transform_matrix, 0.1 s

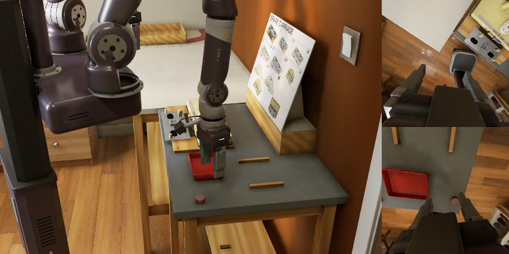R 285 -267 87, 1 1 -100, -10 -99 -1, 65. L 334 360 280, 0 0 -100, 0 -100 0, 94. Base. Camera -260 -1066 688, 46 77 -45, 85 -52 -1
right matrix: 0.995 -0.100 0.011 0.285 -0.100 -0.995 0.006 -0.267 0.011 -0.007 -1.000 0.087; gripper: 0.065
left matrix: 1.000 0.000 -0.002 0.334 0.000 -1.000 -0.002 0.360 -0.002 0.002 -1.000 0.280; gripper: 0.094
base: 0.000 0.000 0.000

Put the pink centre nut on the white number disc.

right matrix: 0.997 -0.074 0.006 0.246 -0.074 -0.997 -0.001 -0.282 0.006 0.001 -1.000 0.083
left matrix: 1.000 0.000 -0.002 0.334 0.000 -1.000 -0.001 0.360 -0.002 0.001 -1.000 0.280
